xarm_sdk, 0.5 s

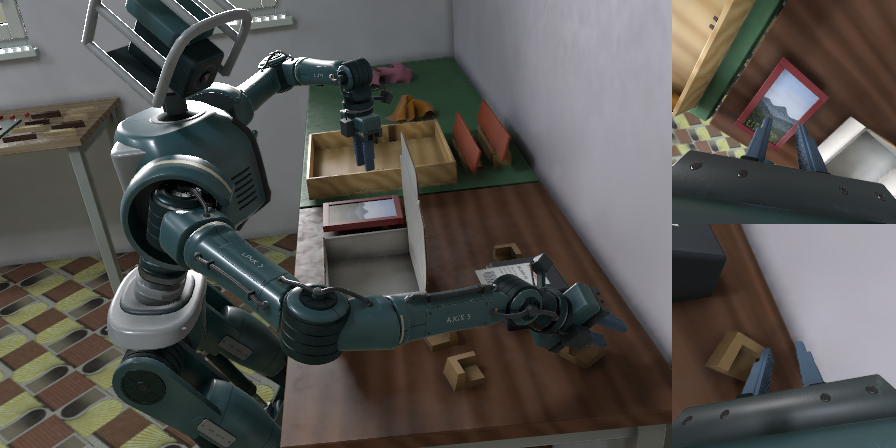R 697 -314 61, 78 25 -57, 62 -21 75, 32. L 360 279 154, 1 0 -100, 42 -91 0, 32. Base. Camera 321 -1170 747, -3 89 -46, 99 -3 -12
right.set_servo_cartesian([696.8, -313.7, 60.5, 127.3, -18.8, 94.3])
right.set_gripper_position(243)
left.set_servo_cartesian([359.9, 278.8, 153.9, 179.9, -0.5, 25.0])
left.set_gripper_position(250)
base.move(0.0, 0.0, 0.0)

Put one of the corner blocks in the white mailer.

right.set_servo_cartesian([668.5, -301.7, 48.9, 166.5, -31.8, 55.3])
right.set_gripper_position(249)
left.set_servo_cartesian([360.4, 278.5, 153.8, 179.9, -0.4, 25.0])
